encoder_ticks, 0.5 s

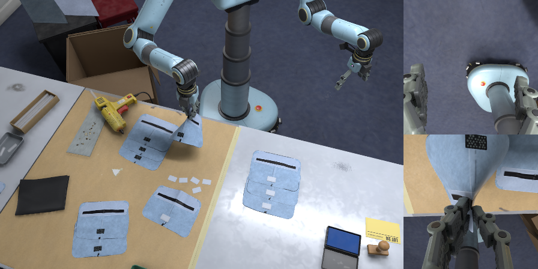R joints 3 44 112 47 -107 60, 364 -416 889, -1 0 -100, -70 -72 0, 3. L joints 25 0 86 0 -110 0, 501 241 842, 0 0 -100, 0 -100 0, 104. Torso joints 489. Camera 1112 -682 1931, -51 21 -83, 44 90 -5
2079,2551,3323,2584,826,2733,3,2335,2047,3032,2046,792,2047,104,489

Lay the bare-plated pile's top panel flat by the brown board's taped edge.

2098,2383,3239,2399,839,2637,6,2336,2048,3031,2047,792,2048,104,489
